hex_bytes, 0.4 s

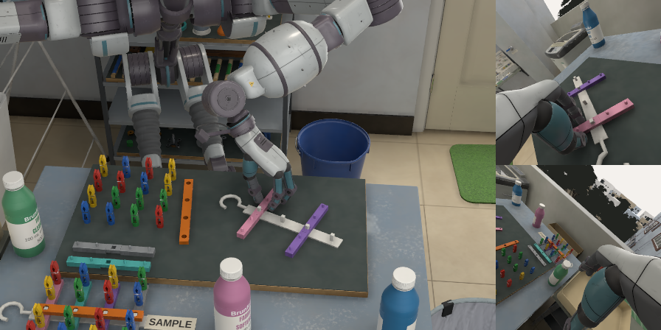R -567 877 1442, 0 100 0, 25 0 -97, 119, tips 21 -14 152, 30 130 154, 6 130 155. L 31 1201 1375, 1 100 -4, -88 2 47, 16, tips 22 -39 153, 30 -76 156, 6 -76 154. Camera 1240, -1 63 78, 100 1 0

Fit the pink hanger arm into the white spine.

8018008008008008000008008008008008008008008008008528266FC8017F4839ADA7FD8947F97FA75C7F37FF769801
